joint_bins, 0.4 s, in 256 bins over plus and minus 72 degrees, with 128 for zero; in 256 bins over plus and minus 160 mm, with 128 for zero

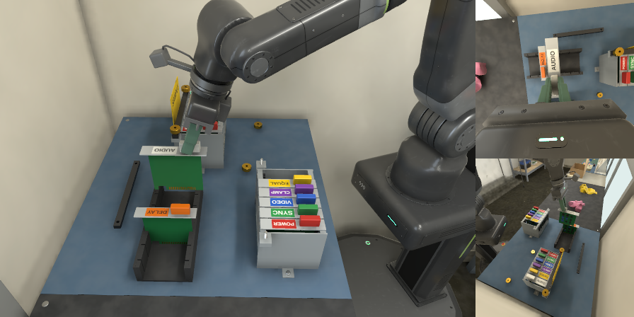R joints -5 29 79 -9 54 28, 631 -48 248, 32 -11 -94, -33 -94 0, 12. Torso joints 427. Camera 713 471 650, -25 -72 -64, -95 32 1

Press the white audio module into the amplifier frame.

124 107 151 125 125 133 0 128
